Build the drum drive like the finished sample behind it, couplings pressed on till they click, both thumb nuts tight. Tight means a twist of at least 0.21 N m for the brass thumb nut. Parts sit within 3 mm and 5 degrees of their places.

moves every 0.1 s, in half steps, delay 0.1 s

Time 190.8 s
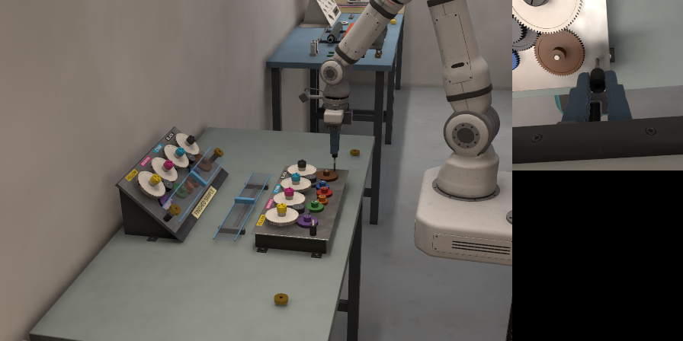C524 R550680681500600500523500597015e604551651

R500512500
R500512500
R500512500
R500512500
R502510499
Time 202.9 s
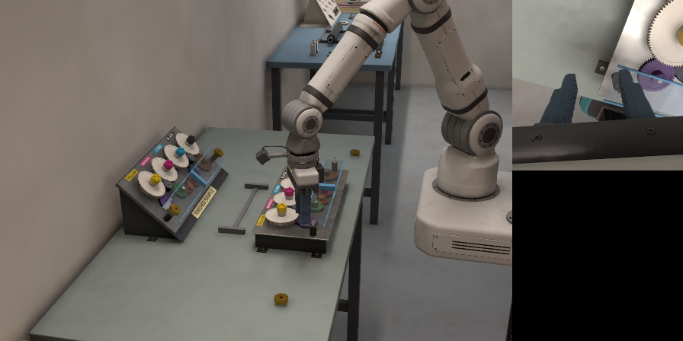C524 R522679578500600500478500597043e584561612

R466512394498474501500
R465518396498474501500
R464526398498474501500
R468536403498476501500
R474550416498478501500
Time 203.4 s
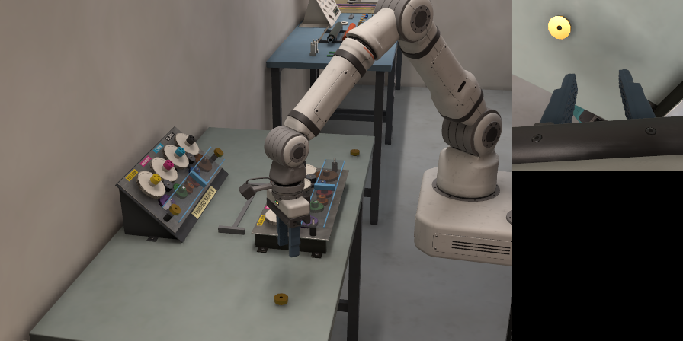C524 R513685551500600500455500589043e575573596

R478562433500480500500
R485556460500482500500
R493540483498484501500
R501518497498490501500
hold
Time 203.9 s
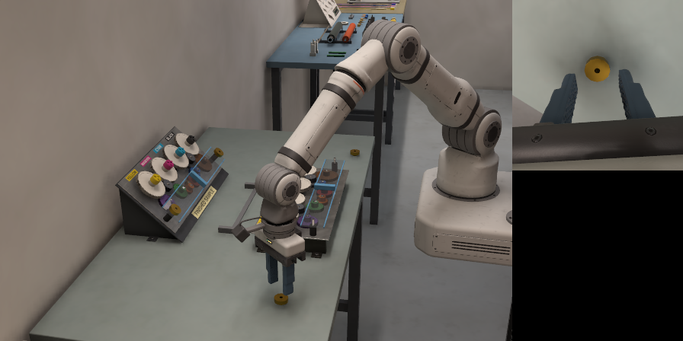C524 R510697541500600500442500582043e569583588

hold
hold
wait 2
R498506501
R498516501
R500528500
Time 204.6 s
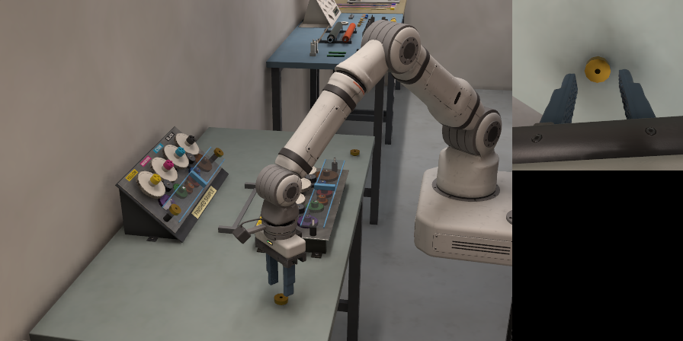C524 R510698541500600500442500581043e568584588

R500534500
R500530500
R500520500
hold
hold
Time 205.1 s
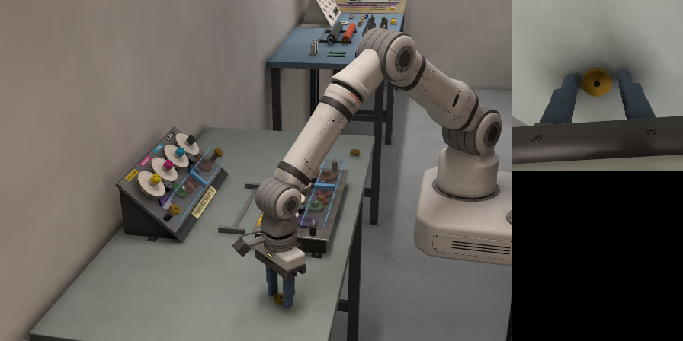C524 R510705541500600500442500582043e566587586

R500500500500500500460
R501500502500500500460
R500500500500500500460
R500498500500500500466
hold
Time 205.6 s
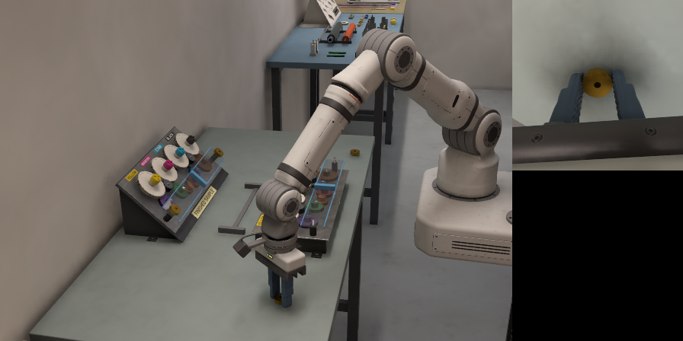C524 R510705541500600500442500581029e566587586

hold
hold
R500500500
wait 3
R500486500500498500500
R502470503500494500500
R505446511500490500500
R510428522500486500500
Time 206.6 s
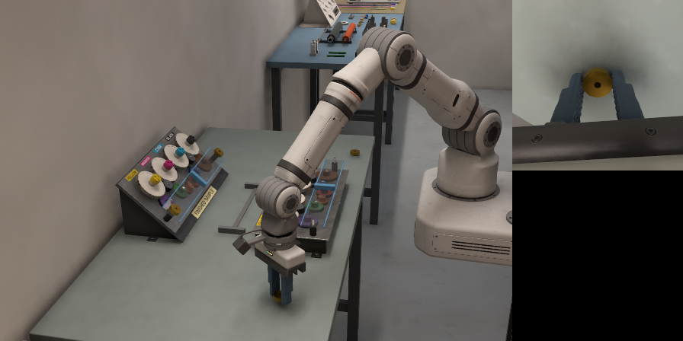C524 R510701541500600500440500580029e568583588

R518422544500482500500
R527430564500478500500
R532444578500476500500
R534458586502476499500
R538470590502476499500
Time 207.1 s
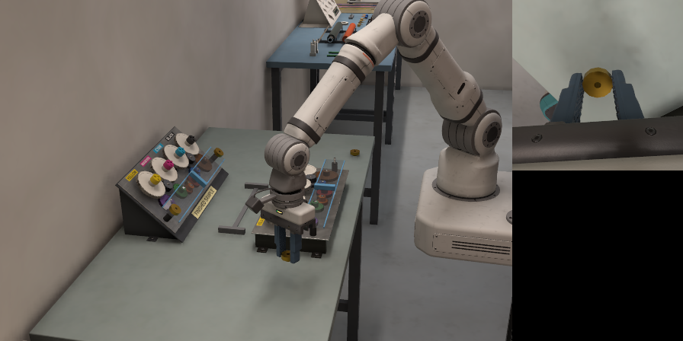C524 R516683556499600499426500567029e579568602

R538478595502476499500
R540486597500478500500
R538492595500478500500
R537498589502478499500
R533502579502480499500
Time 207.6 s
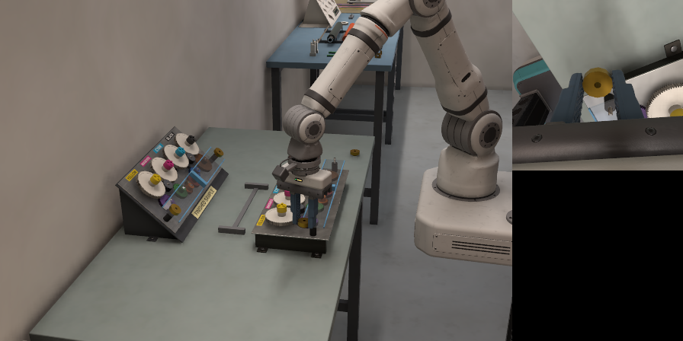C524 R526679581500600499413500550029e588558616

R522510553502484499500
R512516528502488499500
R504512509
hold
hold
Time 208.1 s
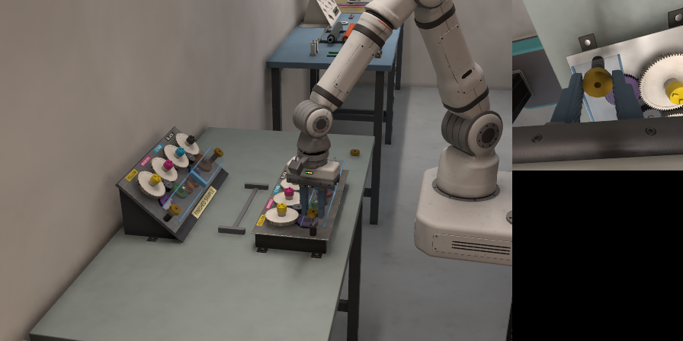C524 R530682591500600500408500540029e590557619

hold
hold
R500502500
R499506498
R499508498
R500510500
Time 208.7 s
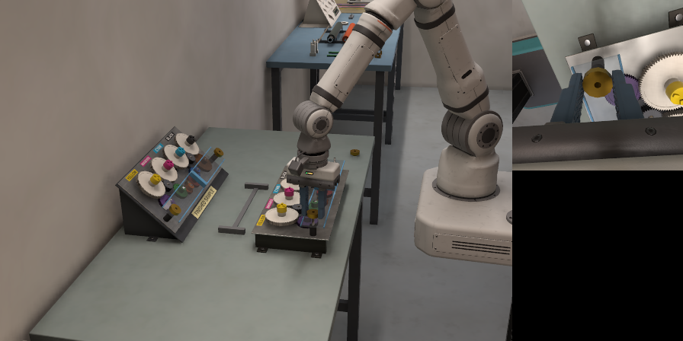C524 R530683591500600500408500540029e589557618

R500510500
R500510500
R500508500
hold
hold
